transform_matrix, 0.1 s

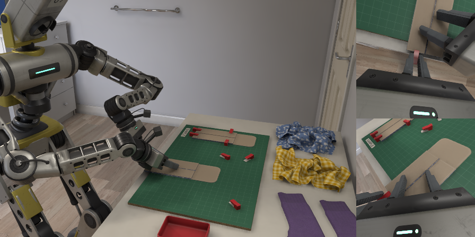R 494 161 29, 26 77 -59, 95 -32 0, 49. L 395 157 27, 49 15 -86, 28 -96 0, 12. Base. Camera 1084 -687 638, -50 77 -39, 84 55 0
right matrix: 0.182 0.949 0.258 0.494 0.559 -0.316 0.766 0.161 0.809 0.005 -0.588 0.029; gripper: 0.049
left matrix: 0.822 0.284 0.494 0.395 0.243 -0.959 0.147 0.157 0.516 -0.001 -0.857 0.027; gripper: 0.012
base: 0.000 0.000 0.000

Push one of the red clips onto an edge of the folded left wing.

right matrix: 0.186 0.949 0.255 0.494 0.570 -0.316 0.758 0.160 0.800 0.004 -0.600 0.023
left matrix: 0.820 0.286 0.496 0.399 0.244 -0.958 0.149 0.159 0.518 -0.001 -0.855 0.026; gripper: 0.000
